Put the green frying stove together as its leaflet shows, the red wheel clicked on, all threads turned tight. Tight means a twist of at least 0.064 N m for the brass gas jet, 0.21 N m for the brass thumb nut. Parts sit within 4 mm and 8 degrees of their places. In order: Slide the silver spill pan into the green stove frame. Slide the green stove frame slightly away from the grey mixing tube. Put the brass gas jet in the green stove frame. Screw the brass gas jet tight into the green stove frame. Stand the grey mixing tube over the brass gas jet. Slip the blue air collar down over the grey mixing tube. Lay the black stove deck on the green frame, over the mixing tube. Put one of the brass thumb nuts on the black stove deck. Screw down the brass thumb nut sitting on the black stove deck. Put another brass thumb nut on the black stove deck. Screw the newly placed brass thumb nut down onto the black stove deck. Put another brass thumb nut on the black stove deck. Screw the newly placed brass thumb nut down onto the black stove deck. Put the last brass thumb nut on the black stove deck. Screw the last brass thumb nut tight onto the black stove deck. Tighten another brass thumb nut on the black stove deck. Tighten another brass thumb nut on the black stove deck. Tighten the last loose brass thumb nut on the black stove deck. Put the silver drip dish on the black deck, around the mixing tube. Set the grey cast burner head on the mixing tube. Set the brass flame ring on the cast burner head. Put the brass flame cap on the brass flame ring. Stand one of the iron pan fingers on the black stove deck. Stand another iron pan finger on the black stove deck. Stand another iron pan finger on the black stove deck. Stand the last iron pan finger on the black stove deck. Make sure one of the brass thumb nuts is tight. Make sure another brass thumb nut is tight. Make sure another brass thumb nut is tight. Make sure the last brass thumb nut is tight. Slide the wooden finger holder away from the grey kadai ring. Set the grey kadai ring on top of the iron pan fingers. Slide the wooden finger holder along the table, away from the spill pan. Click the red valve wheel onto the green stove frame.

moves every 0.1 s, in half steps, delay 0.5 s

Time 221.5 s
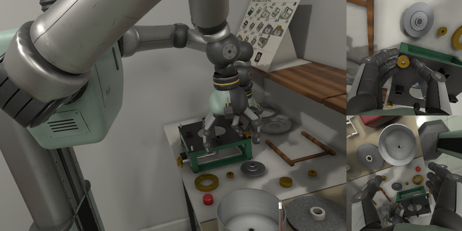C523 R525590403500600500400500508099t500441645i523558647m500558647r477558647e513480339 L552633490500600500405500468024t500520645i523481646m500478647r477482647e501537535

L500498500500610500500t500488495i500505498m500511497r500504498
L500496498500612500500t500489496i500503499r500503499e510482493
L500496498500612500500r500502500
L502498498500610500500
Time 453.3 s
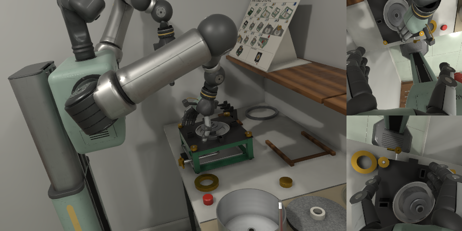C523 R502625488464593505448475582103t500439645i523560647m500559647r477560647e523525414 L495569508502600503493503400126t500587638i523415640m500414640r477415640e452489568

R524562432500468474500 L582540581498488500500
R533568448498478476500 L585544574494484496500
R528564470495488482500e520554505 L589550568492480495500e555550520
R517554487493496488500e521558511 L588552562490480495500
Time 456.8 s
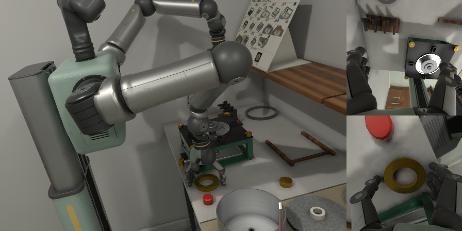C523 R506659459500600500406500533102t500440645i523558647m500560647r477560647e528541405 L543591555500600500523500403126t500587638i523415640m500414640r477415640e470503571

Rt500504501i500495500m500495500
Rt500515500i500491500m500489500r500492500
Rt500525499i500487500m500485500r500487500
Rm500486500
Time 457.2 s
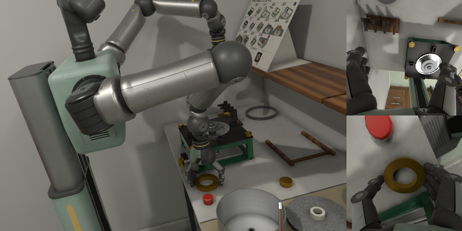C523 R506659459500600500406500533085t500448645i523548646m500551647r477548646e528541406 L543591555500600500523500403126t500587638i523415640m500414640r477415640e470503571

Rt500525497i500484498m500481499r500485499
Rt500523497m500482499r500486499
Rt500521498i500486499m500483499r500487499
Rt500519499i500488500m500485500r500489500
Rt500517500i500490500m500487500r500491500
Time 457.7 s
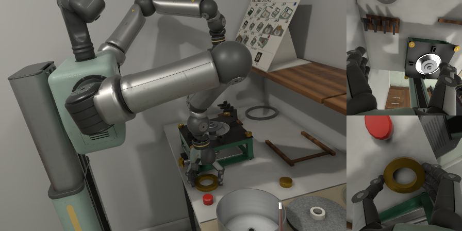C523 R506659459500600500406500533082t500449645i523544646m500549646r477544646e528541405 L543591555500600500523500403126t500587638i523415640m500414640r477415640e470503571

Rt500515500i500491500m500488500r500492500
R500484498500498498500t500513500m500489500
R502452494502492500500i500492500r500493500
R504420494502484500500t500513500m500490500
R510396495500478500500r500494500e476420472
R516390505500478500500t500513500e470418478
R521392521500482500500e469424488
R525404544i500493499
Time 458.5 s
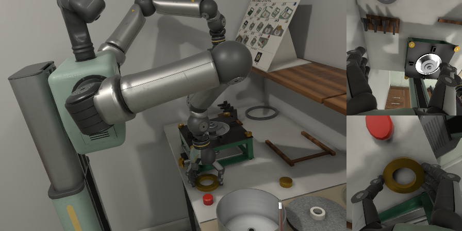C523 R506657459500600500405500532083t500448645i523543647m500549647r477544646e527538403 L543591555500600500523500403126t500587638i523415640m500414640r477415640e470503571

R525418570
R522434591500504500500
R519448603500508500500
R517458607500512500500e488488595
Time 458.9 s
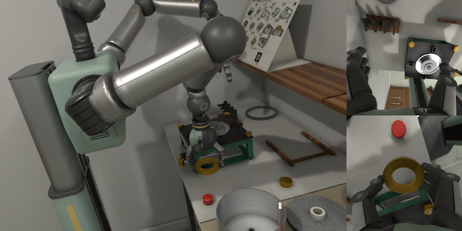C523 R510635460500600501401499517083t500448645i523543647m500549647r477544646e521520398 L543591554500600500523500403126t500587638i523415640m500414640r477415640e470503571

R517464607500512498500e482492597
R517472609500514498500e481502600
R517484607502516500500e479512600
R516502589502514500500
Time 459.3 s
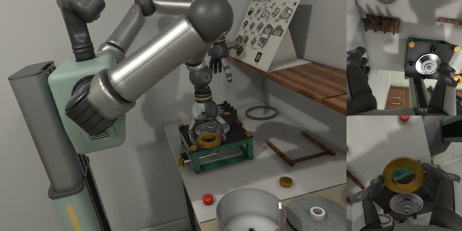C523 R515619476499600500401499516083t500448645i523543646m500549647r477544646e518514411 L543591555500600500523500403126t500587638i523415640m500414640r477415640e470503571

R512526557502510498500
R506530528502508498500
R502514506
R500502496
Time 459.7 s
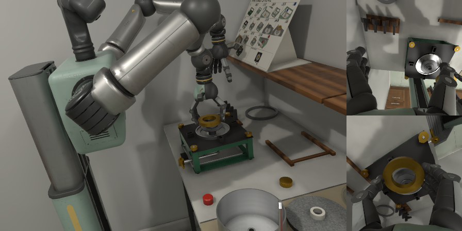C523 R518613497499600499403500525083t500448645i523543646m500549647r477544646e515513427 L543591555500600500523500403126t500587638i523415640m500414640r477415640e470503571

hold
hold
R498496498
hold
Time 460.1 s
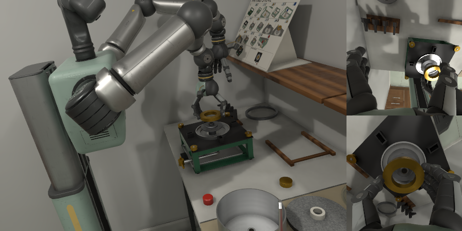C523 R521617512499600500406499533083t500448645i523543646m500549647r477544646e513518441 L543591555500600500523500403126t500587638i523415640m500414640r477415640e470503571

R498494496
hold
hold
hold
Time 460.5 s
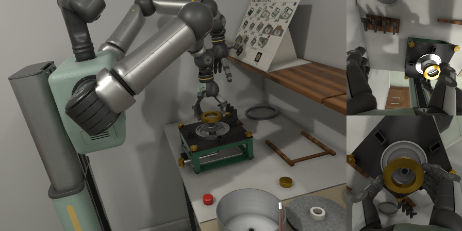C523 R521617512500600500406500533083t500448645i523543646m500549647r477544646e513518441 L543591555500600500523500403126t500587638i523415640m500414640r477415640e470503571

R496512496500500502500
R496528496500500504500
R496530498
R496524498500500502500
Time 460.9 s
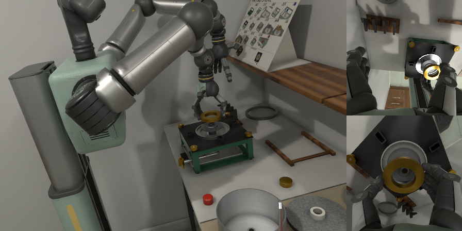C523 R521617512500600501406500533083t500448645i523543646m500549647r477544646e513518441 L543591555500600500523500403126t500587638i523415640m500414640r477415640e470503571

R496512498
hold
hold
hold
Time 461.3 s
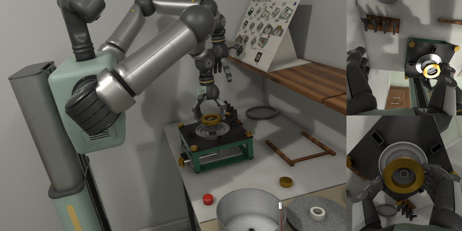C523 R521621512498600500406498534083t500448645i523543646m500549647r477544646e514520441 L543591555500600500523500403126t500587638i523415640m500414640r477415640e470503571

R500498498
hold
R498500498
R498500498
R498500498
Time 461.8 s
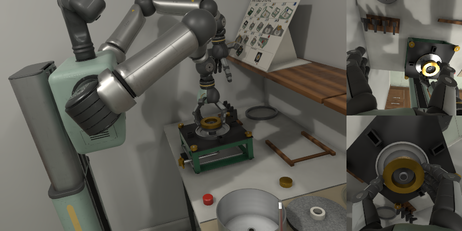C523 R520624512497600500406497533083t500448645i523543646m500549647r477544646e515523442 L543591555500600500523500403126t500587638i523415640m500414640r477415640e470503571

R498500498
R498500496
R500500496
hold
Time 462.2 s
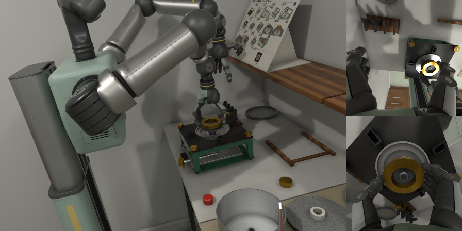C523 R520625512497600500406497533083t500448645i523543646m500549647r477544646e515523442 L543591555500600500523500403126t500587638i523415640m500414640r477415640e470503571

R498500498
R498500498
R498500498
hold
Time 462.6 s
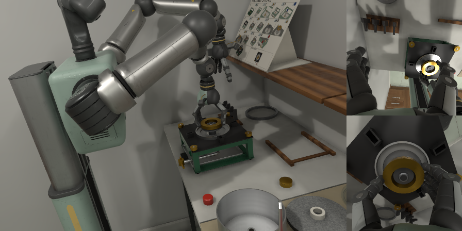C523 R520626512497600500406497533083t500448645i523543646m500549647r477544646e515524442 L543591555500600500523500403126t500587638i523415640m500414640r477415640e470503571

R498498496
hold
hold
R498500498t500509500i500495500m500493500r500496500
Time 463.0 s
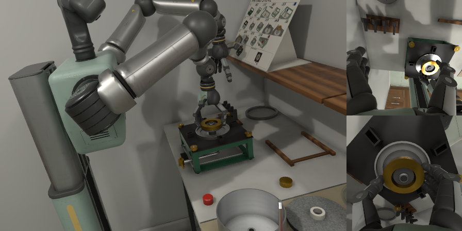C523 R520626512497600500406497533083t500448645i523543646m500549647r477544646e515524443 L543591555500600500523500403126t500587638i523415640m500414640r477415640e470503571

Rt500503500i500498500m500498500r500499500
Rt500499500i500501500m500501500r500501500
hold
Ri500501500m500501500r500501500
Rt500499500i500501500m500501500r500501500
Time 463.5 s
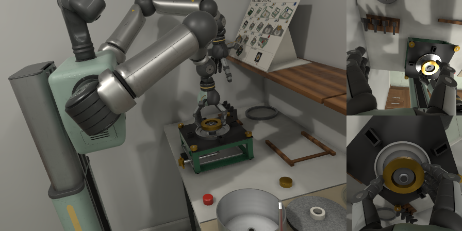C523 R520627512497600500406497533083t500448645i523543646m500549647r477544646e515524443 L543591555500600500523500403126t500587638i523415640m500414640r477415640e470503571

Rt500497500i500503500m500503500r500504500
Rt500494500i500509500m500506500r500509500
Rt500492500i500513500m500509500r500512500
Rt500495500r500510500
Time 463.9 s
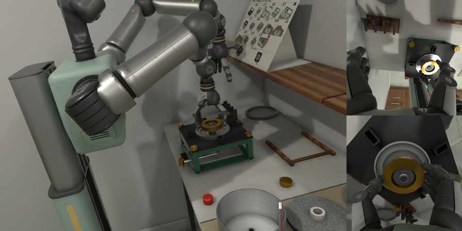C523 R520627512497600500406497533087t500445645i523545646m500551647r477545647e515524443 L543591555500600500523500403126t500587638i523415640m500414640r477415640e470503571

Rt500498500m500504500
Rm500501500
Rm500499500
hold
R498494496
R500474496
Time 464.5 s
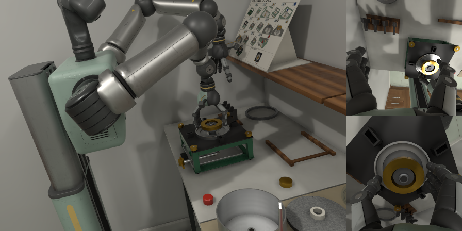C523 R520627512497600500406497533101t500440645i523556647m500558647r477556647e515524443 L543591555500600500523500403126t500587638i523415640m500414640r477415640e470503571

R500456498
R500466498
hold
hold
hold
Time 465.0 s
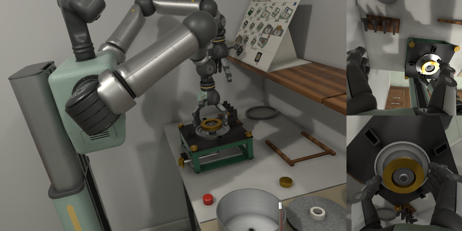C523 R521625512497600500406497533101t500440645i523558647m500558647r477558647e515523442 L543591555500600500523500403126t500587638i523415640m500414640r477415640e470503571

hold
R518490469502500502500t500502500i500498500m500498500r500498500
R542484437t500506500i500495500m500495500r500495500
R558488416t500509500i500491500m500492500r500492500e517484431
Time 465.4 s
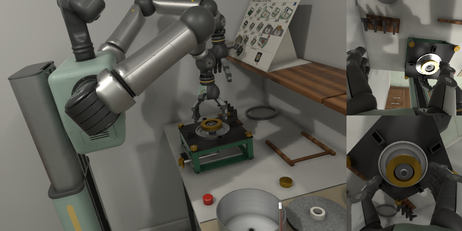C523 R521620512497600500406497533101t500440645i523558647m500558647r477558647e514521441 L543591555500600500523500403126t500587638i523415640m500414640r477415640e470503571

R566496405500502500500t500511500i500489500m500489500r500489500e515488429
R570510403t500509500i500488500m500488500r500488500e517500429
R570522403500502498500t500507500i500488500m500488500r500488500e518510435
R568532403t500505500i500488500m500488500r500488500e516514439
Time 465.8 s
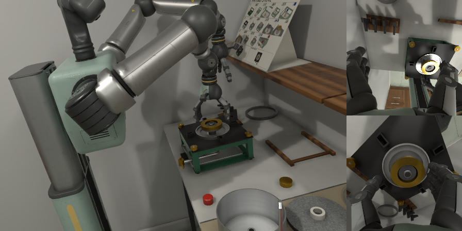C523 R526619506497600501406496534098t500441645i523557646m500557647r477556647e516520435 L543591555500600500523500403126t500587638i523415640m500414640r477415640e470503571

R568538401498500498500t500506500i500495500m500495500r500495500
R568542401498500496500t500507500i500495500m500495500r500495500
R568546405t500509500m500497500e517540449
R568548405t500501500e518554447
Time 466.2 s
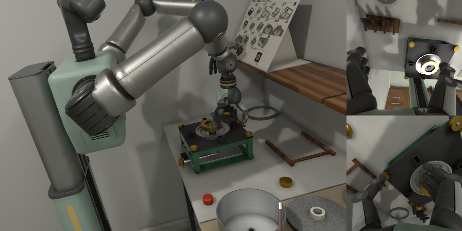C523 R539620488497600501406496534078t500450645i523545646m500546647r477545647e519518422 L543591555500600500523500403126t500587638i523415640m500414640r477415640e470503571

R564554408500498498500t500508499i500493499m500493499r500493499e519564453
R560562414t500502500i500499500m500499500r500499500e517572457
R551570422m500499500r500499500e514570471
R533570448498498498500t500502500m500502500r500502500e509558485
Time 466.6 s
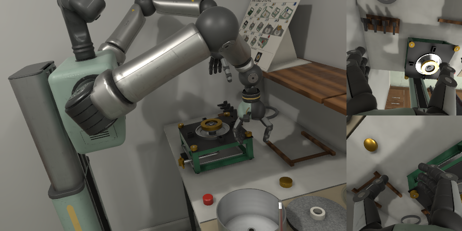C523 R557630465498600501406498535062t500457645i523537647m500537647r477537647e523524406 L543591555500600500523500403126t500587638i523415640m500414640r477415640e470503571

R516562473e508556495
R505536490m500501500e506542502
Rr500501500
hold
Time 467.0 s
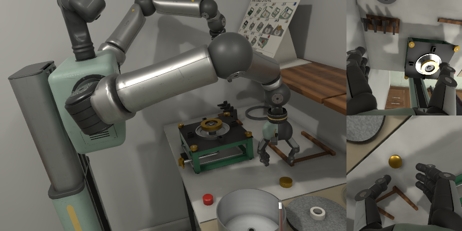C523 R571644446499600501406498534055t500461645i523534646m500534646r477534646e527538395 L543591554500600500523500403126t500587638i523415640m500414640r477415640e470502571

hold
R498498500
hold
hold
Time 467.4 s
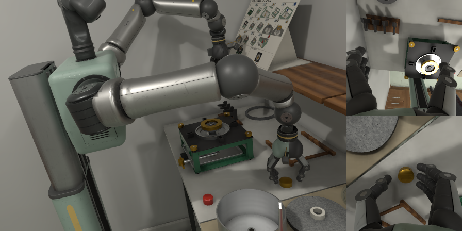C523 R574653442499600500406499533054t500463645i523535646m500535646r477535646e528546394 L543591555500600500523500403126t500587638i523415640m500414640r477415640e470502571

R498498502
hold
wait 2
R496504506
R495512512
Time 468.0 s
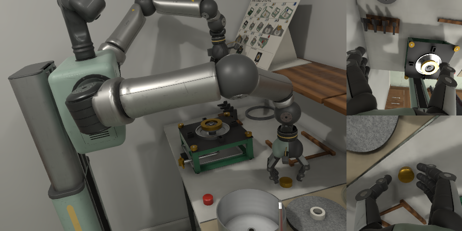C523 R574653443499600500406500533054t500463645i523535646m500535646r477535646e528546395 L543591555500600500523500403126t500587638i523415640m500414640r477415640e470502571

R495524510500500498500
R498530502
R498520498
R498506498
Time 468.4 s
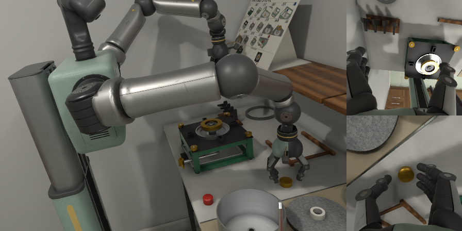C523 R574653444499600500406499533054t500463645i523535646m500535646r477535646e528547395 L543591555500600500523500403126t500587638i523415640m500414640r477415640e470502571

hold
hold
Rt500503500i500497500m500497500r500497500
Rt500507500i500493500m500493500r500493500
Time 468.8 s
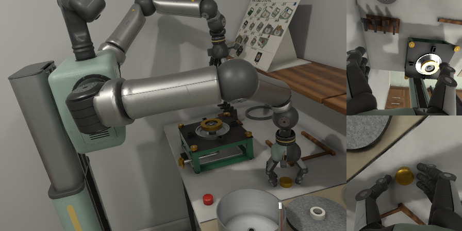C523 R573659445500600500406500533054t500463645i523535646m500535646r477535646e528550397 L543591555500600500523500403126t500587638i523415640m500414640r477415640e470502571

Rt500510500i500490500m500490500r500490500
Ri500493500m500493500r500493500
Rt500505499i500498500m500498500r500498500
Rt500508498i500498499m500497499r500498499
Rt500512497i500496499m500494499r500496499
Rt500511497
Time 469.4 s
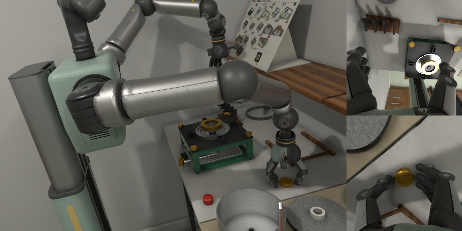C523 R573659445500600500406500533045t500467645i523530647m500530646r477530646e528550397 L543591555500600500523500403126t500587638i523415640m500414640r477415640e470502571

Rt500511497i500494499m500490498r500495499
Ri500495499m500488497r500495499
hold
Rt500510498m500487497
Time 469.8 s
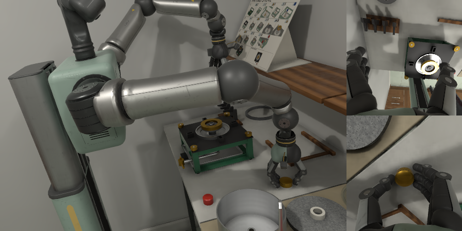C523 R574659445500600500406500533038t500473644i523525646m500528646r477526646e528550397 L543591555500600500523500403126t500587638i523415640m500414640r477415640e470502571

Ri500498500
R496482502
R493450509500498500500
R480424527502496500500t500511497i500499500m500486497r500498500
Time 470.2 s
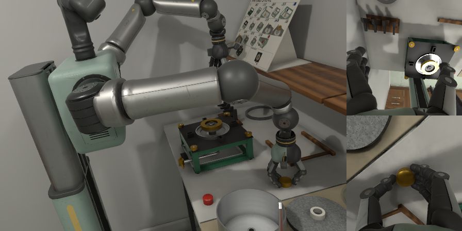C523 R574659445500600500406500533037t500474644i523520645m500529647r477521645e528550397 L543591555500600500523500403126t500587638i523415640m500414640r477415640e470502571

R461416551500494500500
R448418568500492500500e496454530
R441426580500492500500t500510497m500485497e495454538
R440434584500494500500
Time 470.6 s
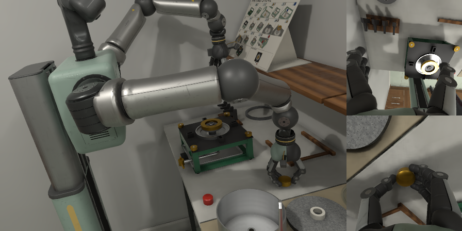C523 R573656445500600500406500533037t500475644i523518645m500529647r477520645e528549397 L543591555500600500523500403126t500587638i523415640m500414640r477415640e470502571

R438440586500494500500t500509498
R438442588500492500500m500486497
R438444586500492500500t500508498m500487497r500499500e485456571
R436444587500492502500i500501500e479450574
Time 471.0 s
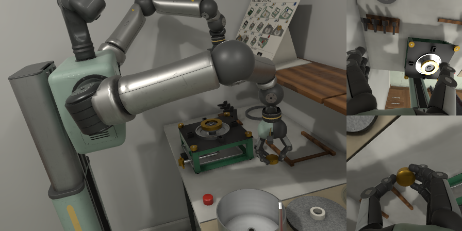C523 R563637460501600501404500527037t500475644i523518645m500529647r477519645e527537400 L543591555500600500523500403126t500587638i523415640m500414640r477415640e470503571

R434444589500492502500t500508498m500488497r500500501e479462574
R436448587500492500500t500507498e475468574
R436450589502492500500e465460579
R436456589502492500500e463468577
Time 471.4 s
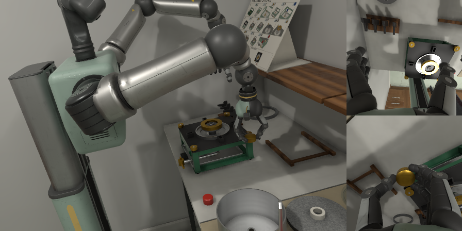C523 R549625479501600500402501522037t500475645i523518645m500529647r477519645e525528412 L543591555500600500523500403126t500587638i523415640m500414640r477415640e470503571

R434464589500490500500m500489497r500500499e463484581
R443488576500488500500t500506498e471502572
R461520551500490500500e485518551
R480530523m500487497e498522528
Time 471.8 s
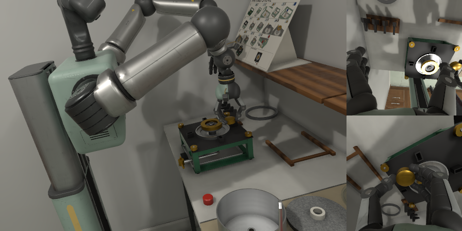C523 R535614499500600500401500516037t500475645i523519645m500529647r477520646e518519428 L543591555500600500523500403126t500587638i523415640m500414640r477415640e470503571

R494516504t500508498e501512510
Rt500509498i500499500
Rm500487497r500499500
hold
